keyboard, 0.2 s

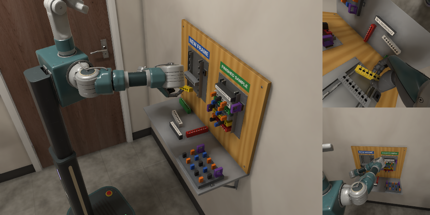R 76 877 1289, 96 0 29, 9 96 -28, 16, tips 15 29 124, 24 61 125, 6 61 125, -10 42 57, -22 42 51. Base. Camera 1974, -2 62 79, 100 3 0

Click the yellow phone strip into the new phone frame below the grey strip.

> d10 r10 s2 i6 e4 l3 x15
